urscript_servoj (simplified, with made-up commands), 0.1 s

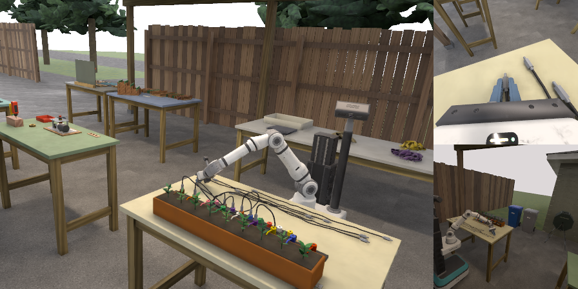R joints 36 34 88 -60 55 -75, 498 -507 17, -19 -74 -65, -97 26 -1, 12. Torso joints 307. Base. Camera 1868 740 816, -74 -61 -29, -65 76 6
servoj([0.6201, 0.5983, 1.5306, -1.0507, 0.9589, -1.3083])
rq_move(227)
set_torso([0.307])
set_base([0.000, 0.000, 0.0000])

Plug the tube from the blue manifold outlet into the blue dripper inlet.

servoj([0.6219, 0.5887, 1.5049, -1.0048, 0.9819, -1.3464])
rq_move(255)
